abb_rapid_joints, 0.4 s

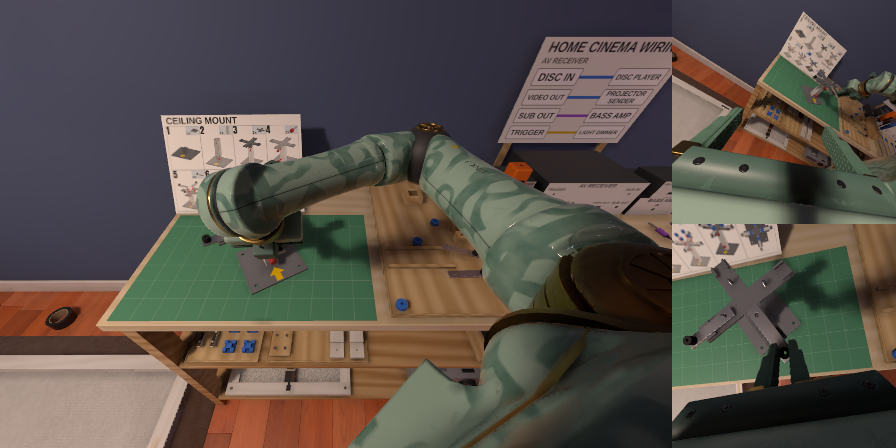R joints 91 36 -84 124 115 -142 -8, 466 -176 181, 42 -29 -86, -57 -82 0, 14. L joints -31 45 82 140 -91 96 -30, 292 367 317, 67 -56 -49, -46 -83 32, 110. Torso joints 312. Base. Head -40 43. Camera 140 -53 531, 57 -47 -68, -64 -77 0
T_ROB_R: MoveAbsJ [91.5,35.9,-84.5,124.2,114.7,-142.0,-7.7], vmax, fine, tool0;
T_ROB_R: g_MoveTo 14.0;
T_ROB_L: MoveAbsJ [-31.0,45.5,82.2,140.1,-90.6,95.8,-29.6], vmax, fine, tool0;
T_ROB_L: g_MoveTo 110.0;
Set_torso [311.5];
Set_base [0.0,0.0,0.0];
Set_head [-39.5,42.5];

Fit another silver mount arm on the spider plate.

T_ROB_R: MoveAbsJ [89.8,35.4,-84.6,123.8,112.3,-141.8,-8.4], vmax, fine, tool0;
T_ROB_R: g_MoveTo 0.0;
